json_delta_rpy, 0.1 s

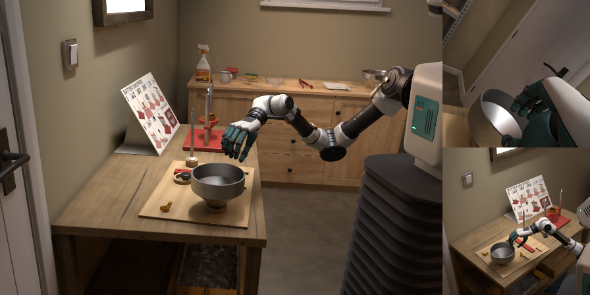R 543 -199 162, 36 36 -86, 61 60 51, 35, tips 15 22 124, 21 72 125, 4 72 125, -13 73 121, -28 75 109. Base. Camera 838 821 595, -21 -91 -36, -98 21 5

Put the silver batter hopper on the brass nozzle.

{"arm": {"position": {"x": 0.0, "y": 0.3, "z": -3.9}}}
